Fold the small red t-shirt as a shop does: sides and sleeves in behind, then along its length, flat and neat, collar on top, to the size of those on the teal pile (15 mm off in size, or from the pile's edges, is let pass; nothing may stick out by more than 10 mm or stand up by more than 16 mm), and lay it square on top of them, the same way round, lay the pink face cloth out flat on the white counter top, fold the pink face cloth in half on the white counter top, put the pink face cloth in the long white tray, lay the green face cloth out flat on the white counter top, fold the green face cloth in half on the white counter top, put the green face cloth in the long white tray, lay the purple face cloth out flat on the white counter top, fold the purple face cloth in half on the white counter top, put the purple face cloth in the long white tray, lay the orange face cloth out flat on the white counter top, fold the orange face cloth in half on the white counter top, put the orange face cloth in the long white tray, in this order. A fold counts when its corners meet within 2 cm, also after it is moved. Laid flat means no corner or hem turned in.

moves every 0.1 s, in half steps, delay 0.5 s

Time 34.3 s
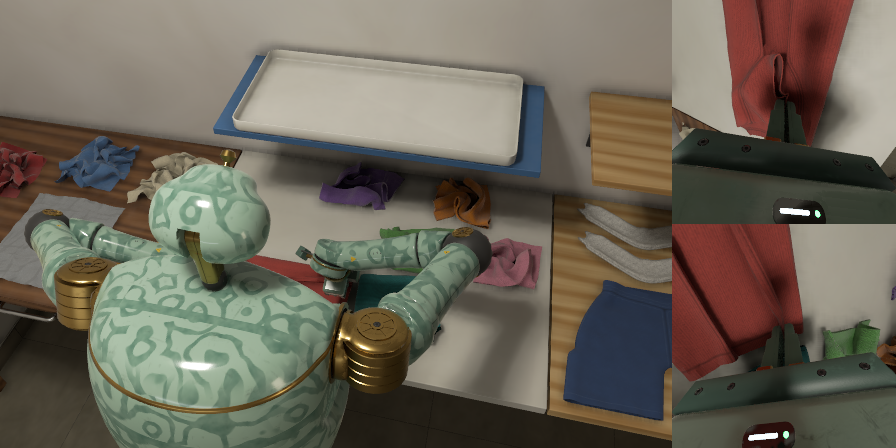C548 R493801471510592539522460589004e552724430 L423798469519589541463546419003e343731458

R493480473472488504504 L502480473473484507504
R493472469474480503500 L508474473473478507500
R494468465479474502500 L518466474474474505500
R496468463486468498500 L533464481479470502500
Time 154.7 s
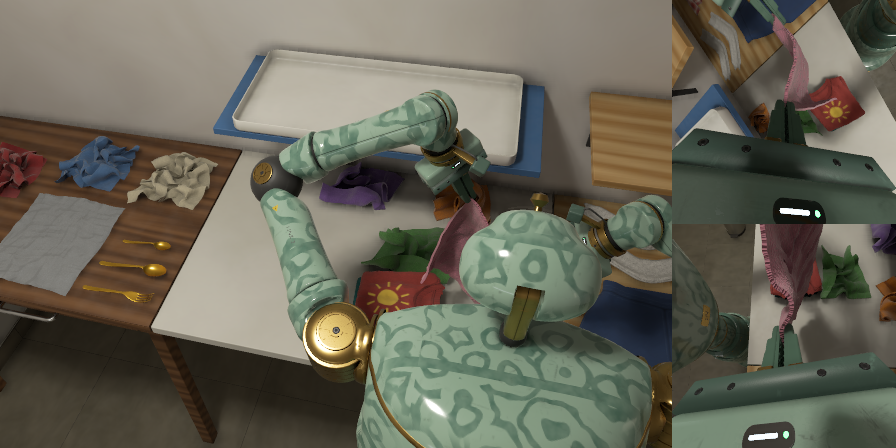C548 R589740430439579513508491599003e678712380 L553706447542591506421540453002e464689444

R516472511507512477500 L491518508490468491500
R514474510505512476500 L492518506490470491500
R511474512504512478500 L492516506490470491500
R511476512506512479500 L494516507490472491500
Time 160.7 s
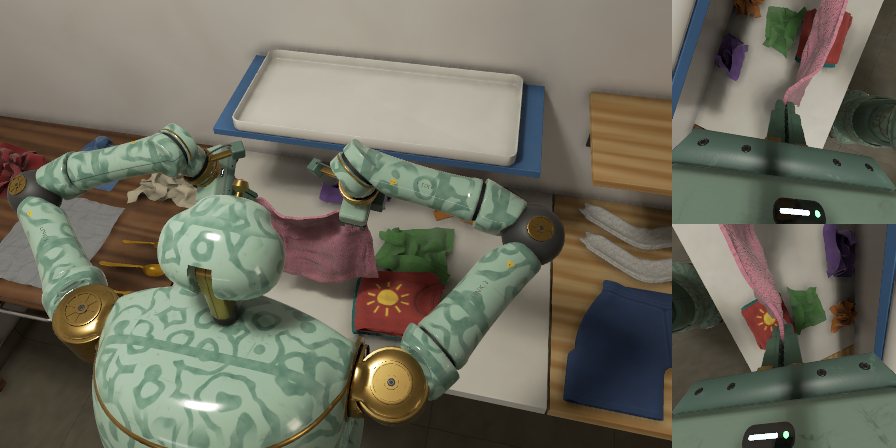C548 R497721451501594535527466590003e559681404 L444721465551583522491530405002e345697451

B496529500
B497524500
B497519500
B498513500
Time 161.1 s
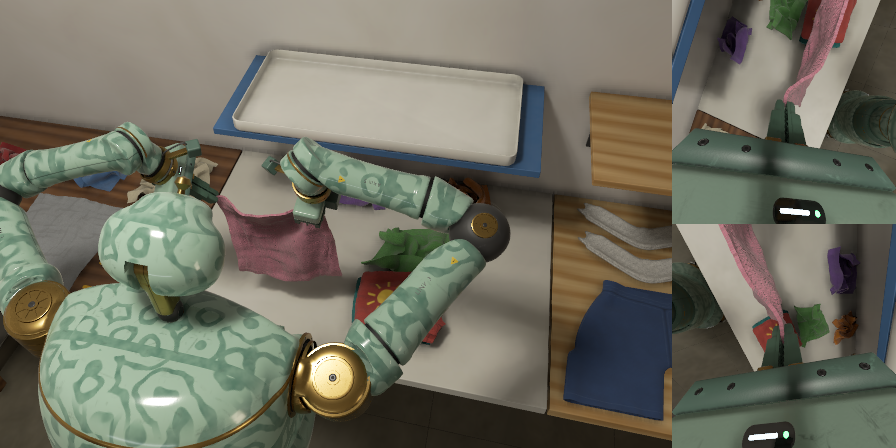C548 R478721454501594535527466590003e542681406 L426721467551583522491530405002e327697454

B499508500
hold
hold
hold
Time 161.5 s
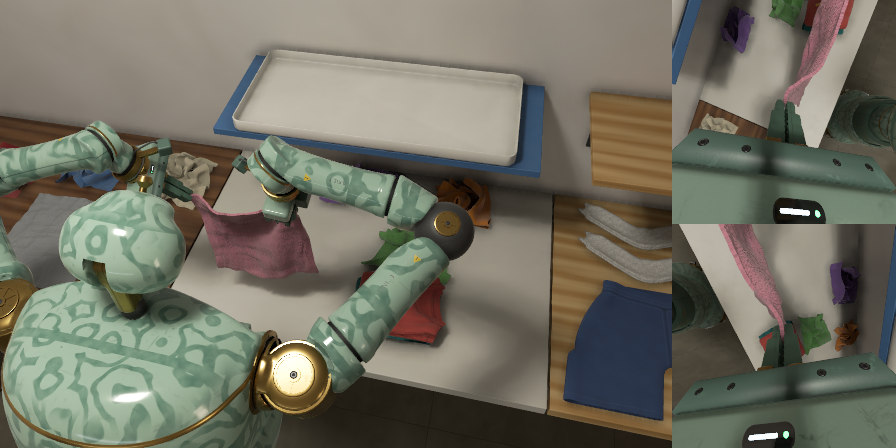C548 R467721455501594535527466590003e531681407 L415721469551583522491530405002e317697455

hold
hold
hold
hold
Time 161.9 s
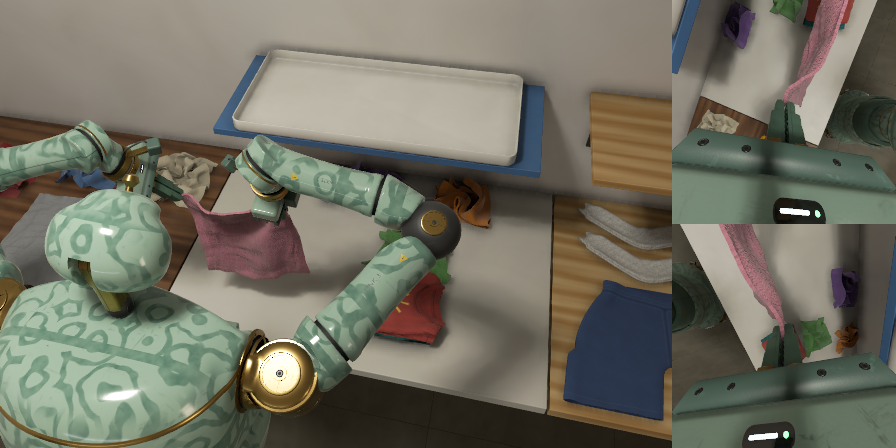C548 R464721455501594535527466590003e529681407 L412721469551583522491530405002e314697455

hold
hold
hold
hold
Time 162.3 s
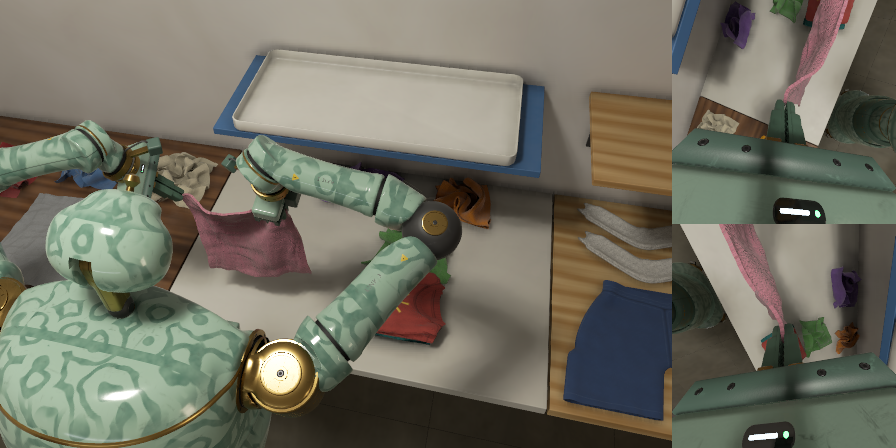C548 R464721455501594535527466590003e529681407 L412721469551583522491530405002e315697455

hold
hold
hold
hold
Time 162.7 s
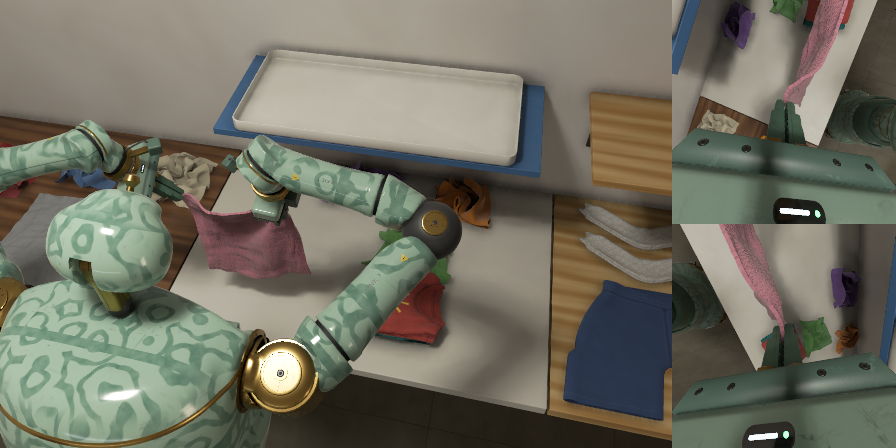C548 R464721455501594535527466590003e529681407 L412721469551583522491530405002e315697455

hold
R503510518505500497500 L503508518506498500500
R508520538511500497500 L508518538510494501500
R512526552516502496500 L512524552514492502500
R514528556518502497500 L512526556516492501500
R514530558518502495500 L512528558519492499500
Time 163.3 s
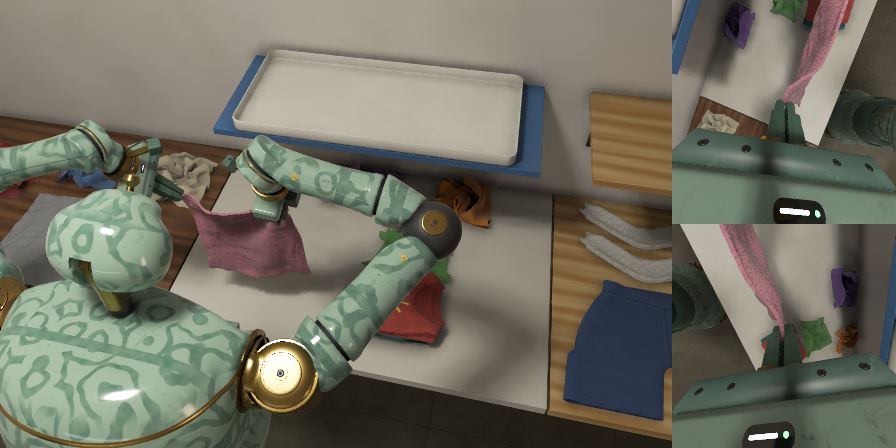C548 R464721455501594535527466590003e529681407 L412721469551583522491530405002e315697455

R515532561521502494500 L511530562521490500500
R515532563523502494500 L511530562523488501500
R515532561523500494500 L511528562523488501500
R516530559523500494500 L512528558522490502500
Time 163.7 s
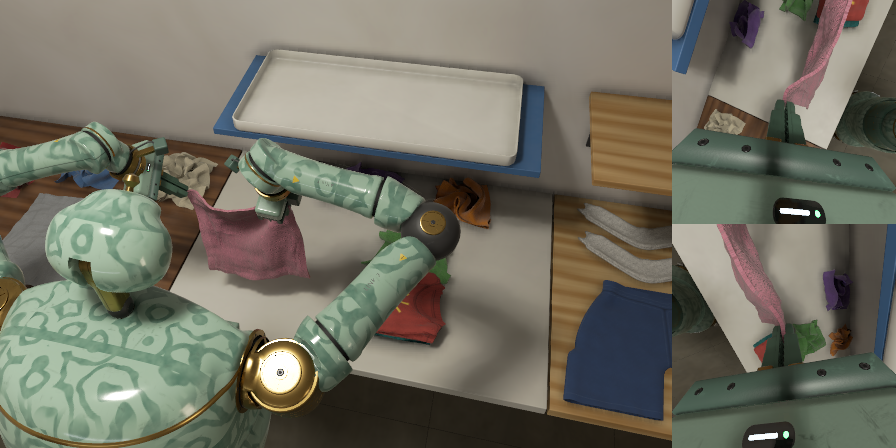C548 R466725463503590543527458587003e529684409 L414725477550582530494537407002e317700457

R515530555523502494500 L511526555522490502500
R512528550523502494500 L510524551523490501500
R513524546523502494500 L509522547521490500500
R511520541 L507520540515492500500
